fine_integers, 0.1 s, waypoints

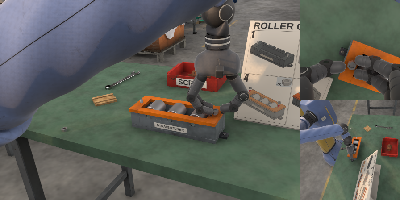R 683 -320 923, -1 0 -100, -54 84 1, 16, tips 0 -20 158, 15 19 160, -15 18 160. Base. Camera 63 -713 1306, 63 65 -42, 69 -72 -8
68276,-32001,92254,8860,-30090,-60,1629,0,-2026,15817,1517,1864,16017,-1517,1843,16045,0,0,0

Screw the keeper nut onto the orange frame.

68382,-31966,92254,15023,-27529,-60,1651,0,-2016,15818,1517,1913,16009,-1517,1853,16038,-9,6,3
